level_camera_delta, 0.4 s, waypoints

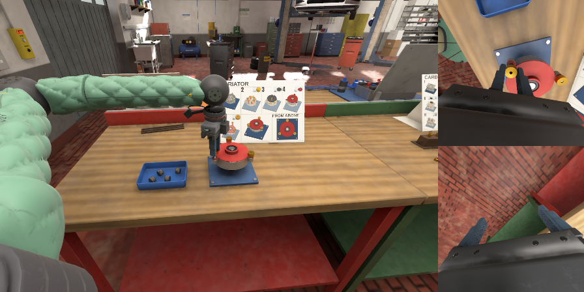R 787 279 141, 0 100 0, -86 0 51, 110. L -16 375 565, 0 100 0, 36 0 93, 23. Head 31 32. Camera 502, 0 54 84, 100 0 0

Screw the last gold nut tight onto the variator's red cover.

R500500500 L501504501500499500477 E500500
